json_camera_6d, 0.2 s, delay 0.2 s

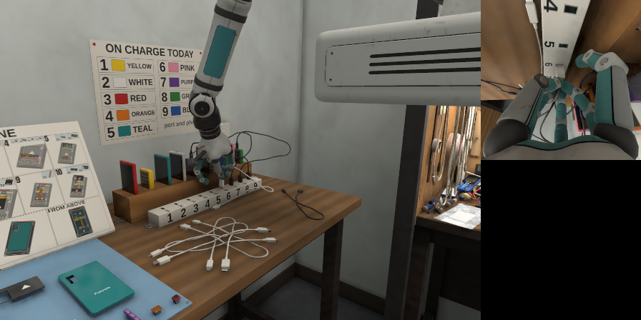R -59 45 1001, 17 79 59, -7 -58 81, 0, tips 0 -5 144, 48 -16 147, 5 6 143, -6 10 147, -9 -1 147. Base. Camera 354, -1 -97 -23
{"arm": {"position": [-0.059, 0.045, 1.001], "rotation": [-0.984, 0.176, 0.042, -0.069, -0.583, 0.809], "gripper": 0.000, "thumb": [0.000, -0.005, 0.144], "index": [0.048, -0.016, 0.147], "middle": [0.005, 0.006, 0.143], "ring": [-0.006, 0.010, 0.147], "little": [-0.009, -0.001, 0.147]}, "base": [0.000, 0.000, 0.000]}

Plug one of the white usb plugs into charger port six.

{"arm": {"position": [-0.060, 0.059, 1.002], "rotation": [-0.983, 0.177, 0.041, -0.070, -0.577, 0.814], "gripper": 0.000, "thumb": [0.000, 0.009, 0.134], "index": [0.048, -0.015, 0.147], "middle": [-0.003, -0.005, 0.135], "ring": [0.002, -0.002, 0.138], "little": [0.004, 0.002, 0.138]}, "base": [0.000, 0.000, 0.000]}
